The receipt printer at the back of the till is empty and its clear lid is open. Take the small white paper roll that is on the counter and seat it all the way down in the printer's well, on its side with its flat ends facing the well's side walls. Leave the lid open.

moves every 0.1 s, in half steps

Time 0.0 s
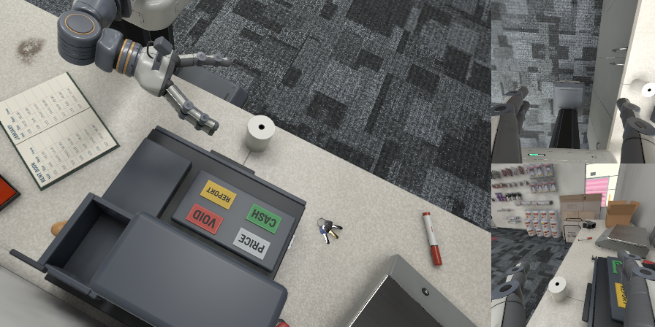C565 R506634350595529485484501401126t500425646i512574647m488574647e451620384 L590627435500600500455500411126t500575645i512426647m488426647e574575453

R499498502t500501500i500499500m500499500 L499498502
R502500501498500504500t500509500i500491500m500491500
R504502502495498511500t500512500i500488500m500488500
R508506502493496519500t500511500i500489500m500489500
R513510500490496524500t500503500i500501500m500501500
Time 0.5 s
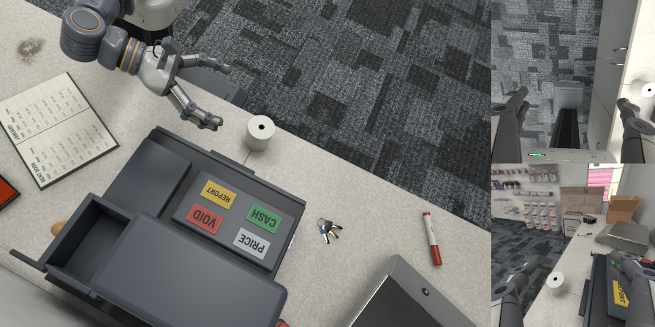C565 R508636349591538485486495401107t500437646i512561647m488561647e453618383 L590627434500600500455500411126t500575645i512426647m488426647e574575453

R515512501489494530500t500505502i500496501m500496501 L501498503
R515514501487494534500t500498499i500497499m500497499
R515516501487494534500t500501499i500497499m500497499
R517516502487494534500t500502499i500498499m500498499
R517514502487494534500t500511501i500494501m500494501
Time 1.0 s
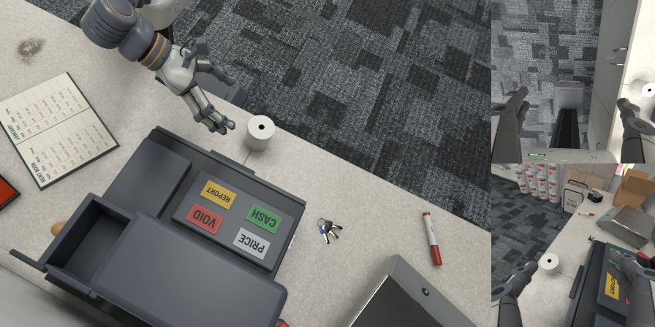C565 R512641349577562484495480402103t500439646i512559647m488559647e463610383 L590627435500600500455500411126t500575645i512426647m488426647e575575453

R517514502485494533500t500502500i500499500m500499500
R519514503484492535500t500506501i500494501m500494501
R519514503484492535500t500496499i500503499m500503499
R520514501487494534500
R520514501487494534500
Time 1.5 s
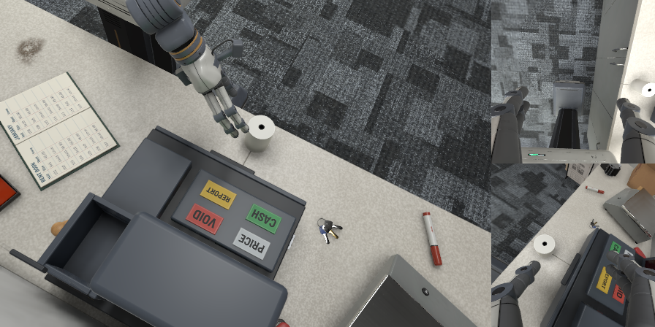C565 R517647349555581479510468406100t500441646i512558647m488558647e476605385 L590627435500600500455500411126t500575645i512426647m488426647e574575453

R521514504484494535500i500502500m500502500
R521516504484494535500
R518516505485494533500
R518516505485494533500
R518518505485494533500
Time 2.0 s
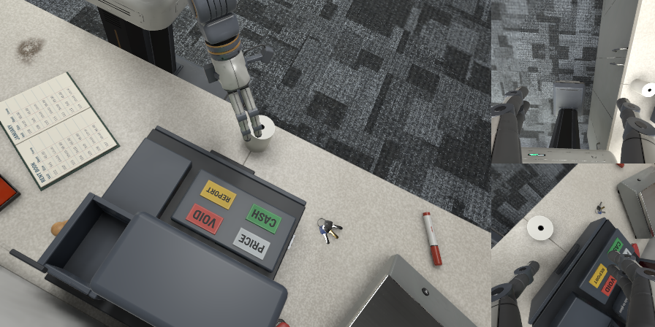C565 R521652349529591469527461412102t500440645i512559647m488559647e492604389 L590627435500600500455500411126t500575645i512426647m488426647e574575453

R518518505485494533500
R517518506483494534500
R516518508483494534500
R513520509484494532500
R513522509484494532500
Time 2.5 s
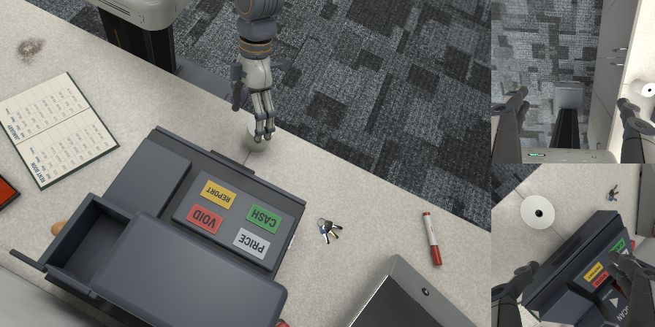C565 R525658350503590456544459420102t500440645i512559647m488559647e508608396 L590627435500600500455500411126t500575645i512426647m488426647e574575453

R512522511483494534500
R513524514483494534500
R512524515484494532500
R511524517484494532500
R511524519484492532500
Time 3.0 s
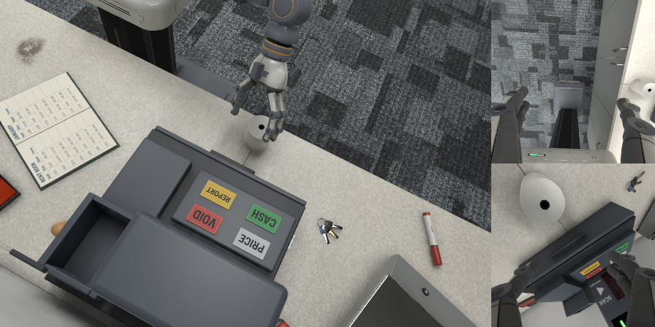C565 R528665353479578442561464429102t500440645i512559647m488559647e521619405 L590627435500600500455500411126t500575645i512426647m488426647e574575453

R510526521482490531500
R510526523482490531500
R513528527484490532500
R513528531484490532500
R516530535484490530500
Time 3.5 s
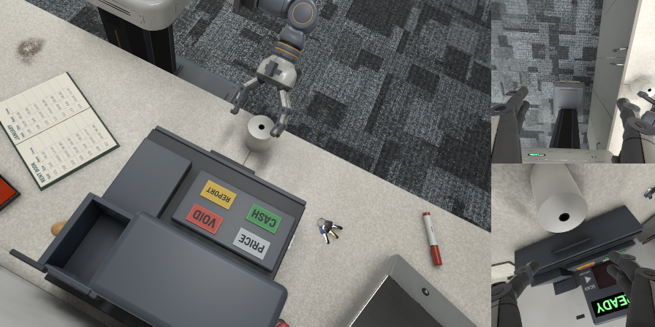C565 R531673360465559427577474441102t500440645i512559647m488559647e531633416 L590627435500600500455500411126t500575645i512426647m488426647e574575453

R524532541488490532500
R532532548492490534500
R541530551495492531500
R549524550501498528500
R545514539505502521500
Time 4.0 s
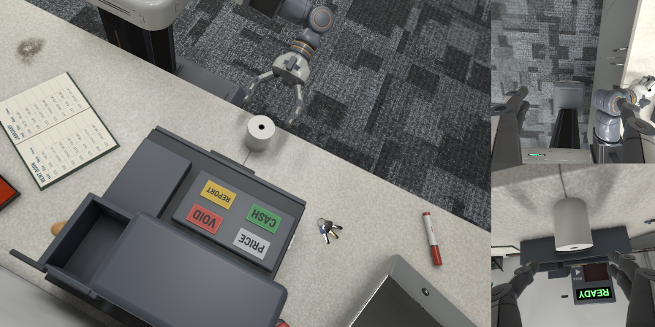C565 R542680372455544422585495447102t500440645i512559647m488559647e545648428 L590627435500600500455500411126t500575645i512426647m488426647e574575453

R536506525507504513500
R520502513505504507500
hold
R499498502
hold
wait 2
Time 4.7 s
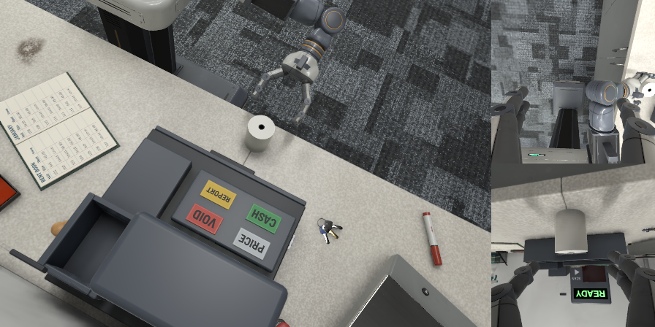C565 R546681375451544425584500446102t500440645i512559647m488559647e552650429 L591627435500600500455500411126t500575645i512426647m488426647e574575453

hold
R497494501
hold
hold
R497500501t500501500i500499500m500499500
R494512495t500506500i500495500m500495500
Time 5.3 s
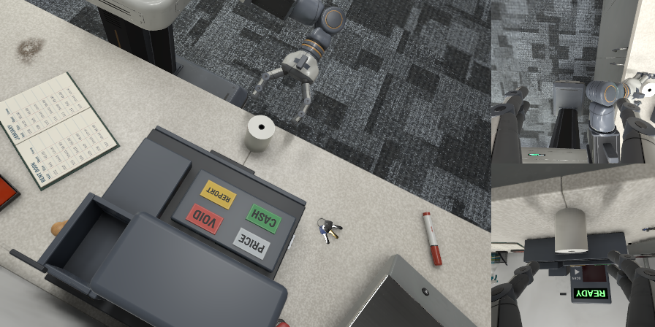C565 R545681375451544425584500446102t500440645i512559647m488559647e552649429 L591627435500600500455500411126t500575645i512426647m488426647e575575453

R487528486
R481542479t500504500i500495500m500495500
R481548477i500495500m500495500
R481546475501498498500t500501500i500495500m500495500
R482542477i500495500m500495500
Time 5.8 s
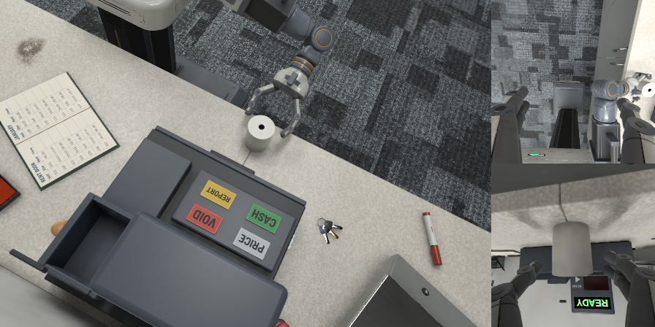C565 R541692369451544424584500446089t500446645i512552647m488552647e549658424 L591627435500600500455500411126t500575645i512426647m488426647e574575453

R486532484t500503500i500495500m500495500
R491520491t500503500i500495500m500495500
R495508497t500504500i500495500m500495500
Rt500504500i500495500m500495500
Rt500504500i500495500m500495500
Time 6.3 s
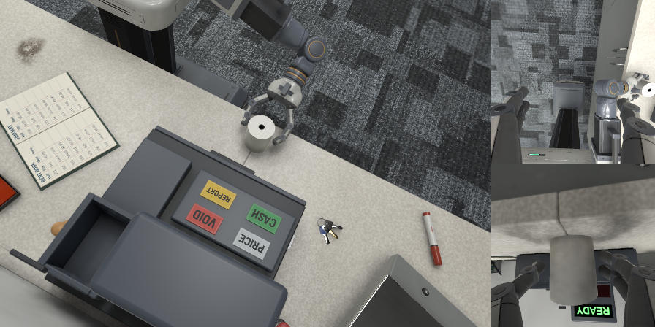C565 R539698366452544424584500446078t500450645i512545647m488545647e547662422 L590627435500600500455500411126t500575645i512426647m488426647e575575453

Rt500504500i500495500m500495500
Rt500504500i500495500m500495500
Rt500504500i500495500m500495500
Rt500504500i500495500m500495500
Rt500505500i500495500m500500501
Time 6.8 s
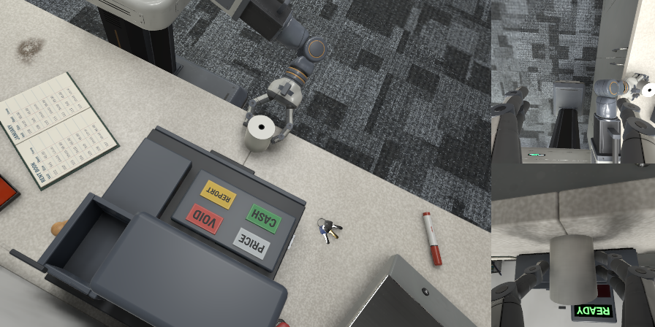C565 R539698366452544424584500446066t500455645i512538647m488540647e547662422 L591627435500600500455500411126t500575645i512426647m488426647e575575453

Rt500505500i500495500m500501500
Rt500501500i500499500m500499500
Rt500510499i500493499m500491499
Rt500520497i500485497m500483497
Rt500528494i500478495m500478496
hold
R498496499t500528493i500478495m500477495
R491484495502504496500
R480466492504508488500t500528494
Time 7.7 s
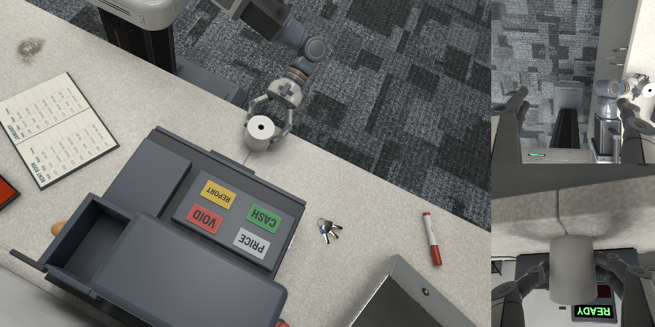C565 R539697366452545425584499445061t500459645i512536646m488538647e547661422 L591627435500600500455500411126t500575645i512426647m488426647e575575453

R467448485505512482500
R460434482505516478500
R456426477507518474500
R452424475507520472500
R450424474507520472500
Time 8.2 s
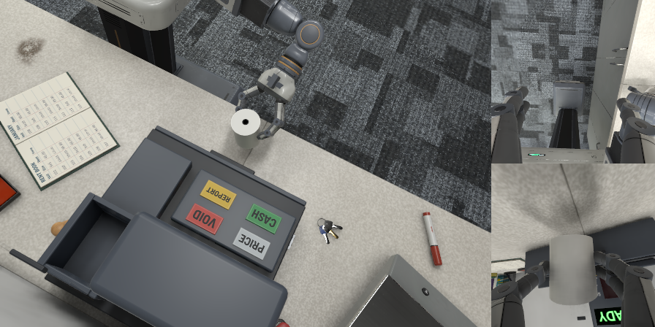C565 R528681360453561436573486433061t500459645i512536646m488538647e536641413 L591627435500600500455500411126t500575645i512426647m488426647e575575453

R448424473506520471500
R448426471506520471500
R448430469506520471500
R446434465506520471500
R444438464505520473500
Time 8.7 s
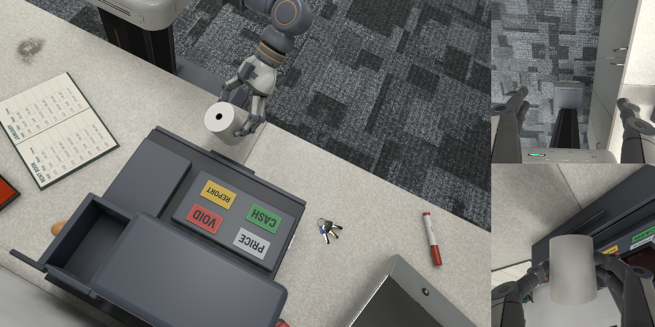C565 R515662352461577449553474420061t500459645i512536646m488538647e521619401 L590627435500600500455500411126t500575645i512426647m488426647e575575453

R442442464505520473500
R441444461505522473500
R439448457505522473500
R438452455505522473500
R437456452506520471500
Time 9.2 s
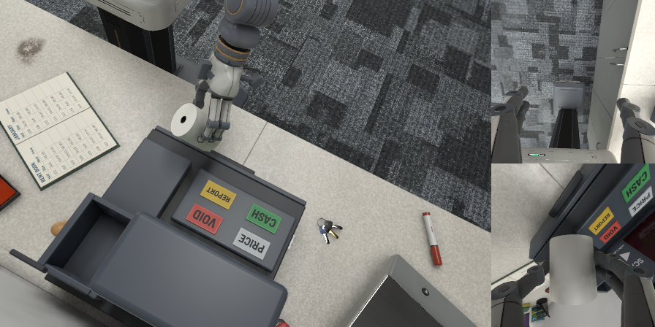C565 R499649340474588460528468410061t500459645i512536646m488538647e503603386 L590627435500600500455500411126t500575645i512426647m488426647e575575453

R434460448506520471500
R433464447505522473500
R434468446505522473500
R434472444505520473500
R435474442505520473500
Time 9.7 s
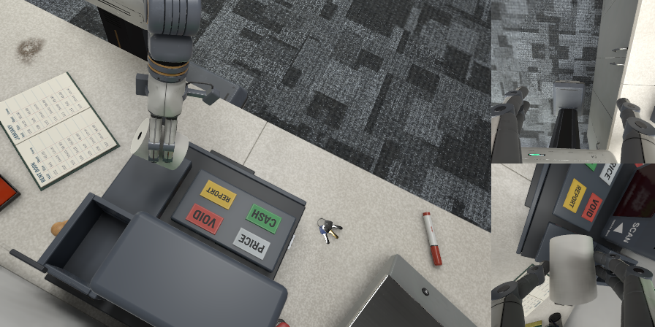C565 R482641325491595469501469405061t500459645i512536646m488538647e482592367 L590627434500600500455500411126t500575645i512426647m488426647e575575453

R437478438505522473500
R436484436506522471500
R440488433506520471500
R443492432505520473500
R448496431505522473500
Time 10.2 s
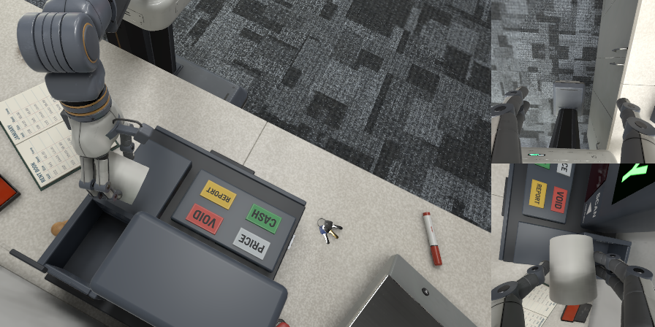C565 R466638307511596475475478406061t500459645i512536646m488538647e459588346 L590627434500600500455500411126t500575645i512426647m488426647e575575453

R452502428505522473500
R460504434504518475500
R468506445504516479500
R478504460503512486500
R486502475500508491500
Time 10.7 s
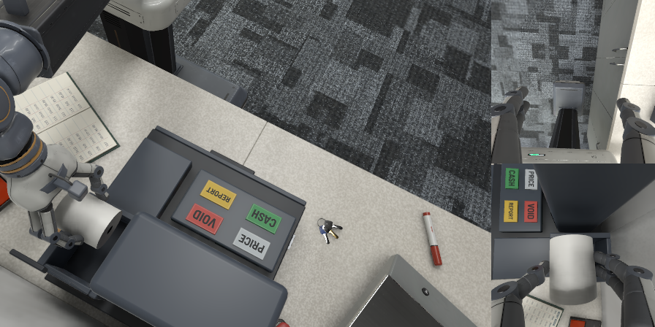C565 R456640290527593477457490410061t500459645i512536646m488538647e442590328 L590627434500600500455500411126t500575645i512426647m488426647e575575453

R494498490500504496500
R498496499
hold
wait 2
R500494504
R501492507
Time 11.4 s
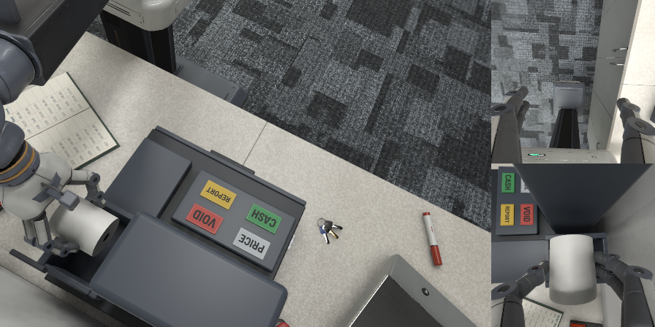C565 R455641288529593476455491411061t500459645i512536646m488538647e441591327 L590627434500600500455500411126t500575645i512426647m488426647e575575453

hold
hold
hold
R503504499499498497500
R505514494500498496500
